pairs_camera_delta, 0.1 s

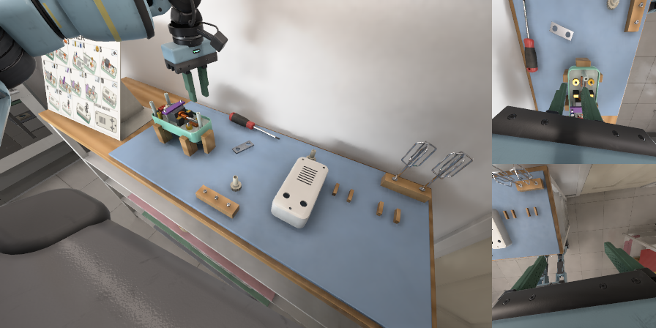R 445 51 127, -1 67 74, 91 32 -28, 110. L -124 -184 499, 0 67 75, -71 52 -47, 27. Base. Head 25 48. Camera 426, 0 -67 -74

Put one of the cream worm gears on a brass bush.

R: position x=+0 y=+0 z=+0 | L: position x=+66 y=+14 z=-10 rotation rx=-0.2 ry=+6.5 rz=+7.0 grip=-4 | base forward=+0 left=+0 turn_left=+0.0 | head pan=-0.1 tilt=+0.0
